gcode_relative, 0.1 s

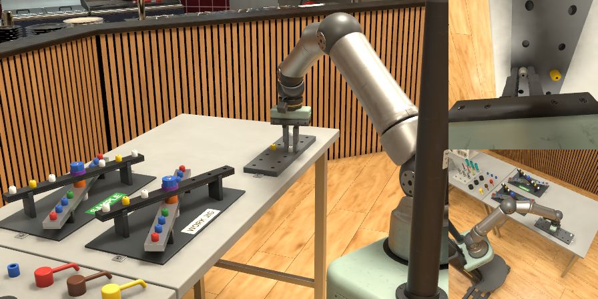R 637 -163 830, 0 0 -100, 79 61 0, 15. Base. Camera -646 965 1422, 78 -54 -33, -58 -81 -4

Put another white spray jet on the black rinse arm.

G91 G1 X0.0 Y0.0 Z3.7 A0.0 B0.0 C0.0 S0.0
